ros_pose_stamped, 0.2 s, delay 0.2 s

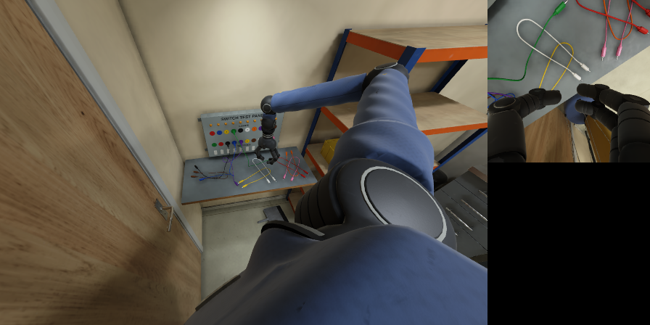R 528 -665 170, -10 5 -99, -96 -28 8, 23, tips 0 -23 159, 15 22 160, -15 22 160. Base. Head -44 46. Camera 113 -67 913, 49 -48 -73, -70 -72 0
pose: {position: {x: 0.5280, y: -0.6655, z: 0.1701}, orientation: {x: 0.799, y: -0.599, z: -0.056, w: 0.010}}
gripper: {position: 0.0227}
thumb: {thumb_x: 0.0000, thumb_y: -0.0234, thumb_z: 0.1587}
index: {index_x: 0.0152, index_y: 0.0220, index_z: 0.1603}
middle: {middle_x: -0.0152, middle_y: 0.0216, middle_z: 0.1602}
base: {forward: 0.0000, left: 0.0000, turn_left: 0.000}
head: {pan: -0.772, tilt: 0.809}

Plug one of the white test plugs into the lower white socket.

pose: {position: {x: 0.5022, y: -0.6659, z: 0.0984}, orientation: {x: 0.960, y: -0.274, z: -0.047, w: 0.039}}
gripper: {position: 0.0229}
thumb: {thumb_x: 0.0000, thumb_y: -0.0231, thumb_z: 0.1590}
index: {index_x: 0.0152, index_y: 0.0218, index_z: 0.1605}
middle: {middle_x: -0.0152, middle_y: 0.0223, middle_z: 0.1604}
